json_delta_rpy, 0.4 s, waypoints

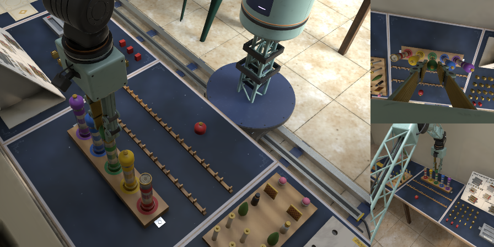R 981 226 211, 0 0 -100, -1 -100 0, 35. Base. Camera 1202 711 896, -43 -43 -79, -75 66 5

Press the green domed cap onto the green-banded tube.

{"arm": {"position": {"x": 0.1, "y": 0.0, "z": -20.2}, "grip": 0.15}, "base": {"forward": 0.1, "left": 0.0, "turn_left": 0.0}}
